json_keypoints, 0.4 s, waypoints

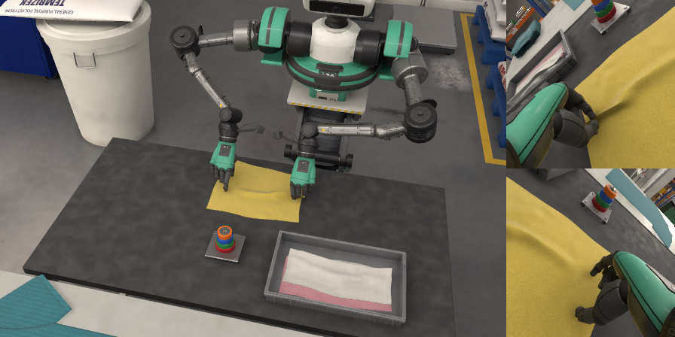R 423 -267 14, -1 1 -100, 100 0 -1, 39, tips 14 10 124, 14 85 125, 7 44 75, -10 40 66, -21 39 60. L 435 -37 12, 0 0 -100, -100 1 0, 0, tips 16 -39 121, 17 -54 122, 7 -44 63, -9 -41 57, -21 -41 51. Base. Camera 1622 98 1193, -72 -17 -67, -24 97 1
{"right": {"points": [423.7, -268.0, 134.5, 393.3, -266.7, 14.7, 452.4, -266.6, 14.3], "thumb": [14.4, 10.0, 124.4], "index": [14.4, 84.6, 124.9], "middle": [6.6, 43.8, 74.5], "ring": [-9.7, 40.4, 65.9], "little": [-21.3, 39.0, 59.5]}, "left": {"points": [435.7, -36.5, 132.3, 425.1, -36.8, 12.3, 445.1, -37.0, 12.2], "thumb": [16.1, -39.5, 121.0], "index": [17.0, -54.4, 122.1], "middle": [6.8, -44.3, 63.4], "ring": [-9.5, -40.7, 57.2], "little": [-21.4, -40.8, 51.4]}, "base": [0.0, 0.0, 0.000]}

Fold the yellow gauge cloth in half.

{"right": {"points": [424.0, -268.3, 131.1, 405.0, -267.0, 11.4, 439.5, -267.0, 10.9], "thumb": [16.3, 28.5, 122.5], "index": [16.3, 65.5, 123.1], "middle": [6.6, 43.9, 71.5], "ring": [-9.7, 40.4, 62.9], "little": [-20.3, 38.9, 56.5]}, "left": {"points": [436.2, -36.5, 131.5, 425.5, -36.8, 11.5, 445.5, -36.9, 11.4], "thumb": [16.9, -50.5, 118.5], "index": [18.7, -44.1, 119.5], "middle": [6.8, -44.5, 62.7], "ring": [-10.1, -43.4, 55.5], "little": [-21.0, -40.7, 51.3]}, "base": [-0.2, 0.2, 0.000]}
